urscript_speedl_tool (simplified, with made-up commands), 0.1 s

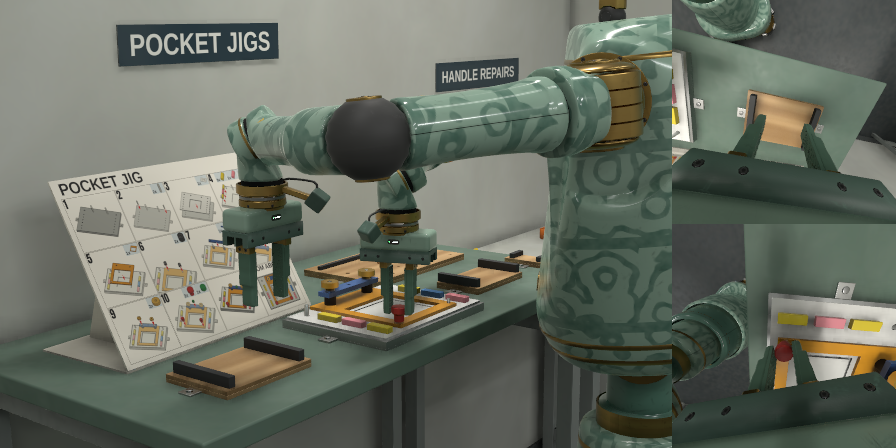R 91 428 1547, 0 100 0, -93 0 36, 23. L -102 353 1356, 0 100 0, -63 0 -78, 50. Base. Camera 479, 0 19 98, 100 2 0

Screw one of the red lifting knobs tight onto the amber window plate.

right: speedl(in_tool([0.000, 0.000, 0.000, -0.01, 0.01, 1.83]), a=5)
right: rq_move(255)
left: speedl(in_tool([0.000, 0.000, 0.000, 0.00, 0.00, 0.00]), a=5)
left: rq_move(139)
set_base([0.000, 0.000, 0.00])
